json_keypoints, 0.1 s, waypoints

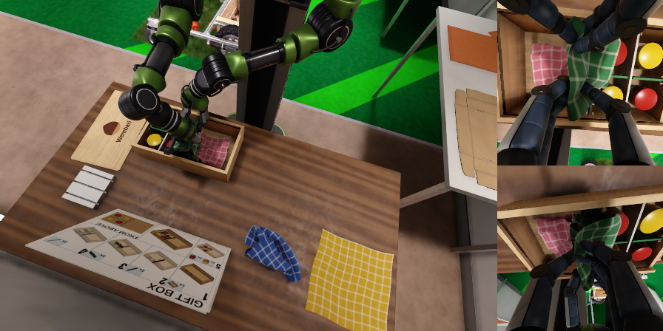R 458 -99 146, -22 -2 -98, 5 -100 0, 0, tips 0 -6 146, 12 8 147, -12 6 148. L 392 -113 129, 31 1 -95, 5 -100 0, 0, tips 0 8 146, 12 -6 148, -12 -4 148. Base. Camera 773 175 813, -41 -8 -91, -34 94 7
{"right": {"points": [484.7, -96.9, 263.1, 457.7, -88.7, 146.1, 458.7, -108.7, 146.1], "thumb": [0.0, -6.4, 146.1], "index": [11.5, 7.8, 146.9], "middle": [-11.5, 5.7, 147.7]}, "left": {"points": [354.6, -114.4, 242.9, 392.0, -122.8, 128.8, 391.0, -102.8, 128.8], "thumb": [0.0, 7.9, 146.5], "index": [11.5, -5.9, 147.5], "middle": [-11.5, -4.3, 148.0]}, "base": [0.0, 0.0, 0.000]}

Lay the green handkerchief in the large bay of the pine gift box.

{"right": {"points": [483.3, -78.4, 256.1, 456.4, -69.9, 139.0, 457.4, -89.9, 139.1], "thumb": [0.0, 3.7, 141.8], "index": [11.5, 0.0, 143.8], "middle": [-11.5, -3.6, 143.5]}, "left": {"points": [353.6, -98.9, 238.0, 391.1, -107.1, 123.9, 390.2, -87.1, 123.9], "thumb": [0.0, -14.9, 134.3], "index": [11.5, 11.1, 138.9], "middle": [-11.5, 14.2, 138.4]}, "base": [0.0, -0.3, 0.000]}
